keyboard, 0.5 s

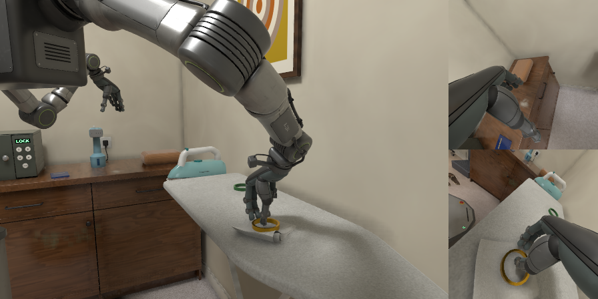R 91 303 781, 0 100 -2, -41 2 91, 26, tips 18 34 148, 29 78 150, 7 78 149, -12 49 77, -25 47 70. L -561 10 1509, 0 100 0, -36 0 -93, 114, tips 18 13 147, 25 -124 148, 5 -124 149, -15 -125 145, -33 -123 122. Camera 1205, 0 15 99, 100 1 0

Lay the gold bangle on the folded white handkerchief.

R> r22 ring 0 -1 1
